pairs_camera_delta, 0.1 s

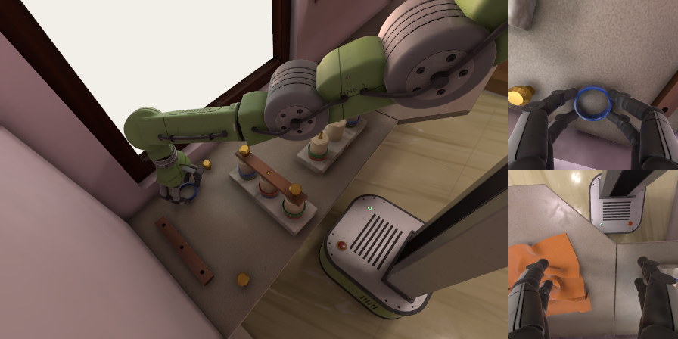R 504 -297 730, 9 58 81, -69 63 -37, 126, tips 18 -74 147, 18 74 147, -18 74 147, -18 -74 147. L -196 61 702, 8 58 81, -35 78 -52, 42, tips 18 28 146, 18 -30 146, -18 -29 146, -18 28 146. Base. Camera 603, -9 -58 -81

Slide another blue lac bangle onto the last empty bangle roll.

R: position x=+0 y=+0 z=+0 rotation rx=+0.0 ry=-0.1 rz=+0.1 | L: position x=+3 y=-11 z=-11 grip=-15 thumb thumb_x=-1 thumb_y=-12 thumb_z=-3 index index_x=+0 index_y=+18 index_z=-5 middle middle_x=+0 middle_y=+17 middle_z=-4 ring ring_x=+0 ring_y=-16 ring_z=-4
